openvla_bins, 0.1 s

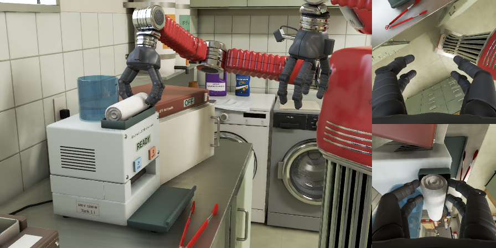R -132 -69 1173, -11 99 -7, 95 8 -31, 51, tips 18 -35 146, 18 33 146, -18 34 147, -18 -32 146. L 262 -64 930, -4 91 41, 70 -26 66, 78, tips 19 47 146, 18 -47 147, -18 -47 146, -18 46 146. Camera 527, 0 -97 -25

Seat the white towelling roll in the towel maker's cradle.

128 128 128 128 128 128 105 128 127 127 128 129 128 128 128 128 128 127 127 128 128 128 128 128 128 157 128 128 128 128 128 128 128 128 128 128 128 128
